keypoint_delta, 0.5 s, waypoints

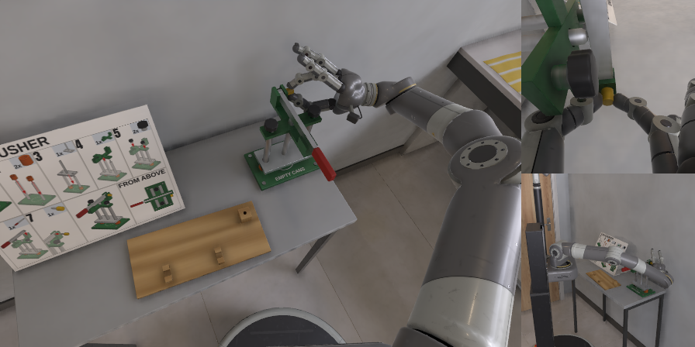R 127 583 574, -100 0 2, 0 -99 16, 11, tips 0 -19 175, 30 108 170, 0 15 178, -30 98 176. Base. Camera 804, 6 87 49, 100 -7 0

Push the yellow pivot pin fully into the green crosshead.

R497499498500491503500512499t500506498i500500500m500490496 B500500500
